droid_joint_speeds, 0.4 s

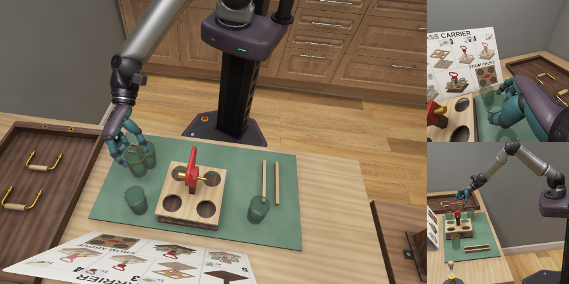R joints -10 53 -28 89 -71 -41 116, 699 25 154, 16 59 -79, 97 -26 0, 31, tips 14 14 124, 15 77 125, 6 44 65, -10 40 57, -21 40 52. Torso joints 726. Camera 955 375 734, -55 -26 -79, -48 88 5

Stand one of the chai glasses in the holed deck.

[-0.40, -0.32, 0.02, 0.40, 0.26, 0.27, -0.14, 0.83, 0.000, 0.000, 0.000, 0.000, 0.000, 0.000, 0.000, 0.003, -0.004, -0.002, 0.002, -0.001, 0.000, 0.000, 0.000, -0.002]
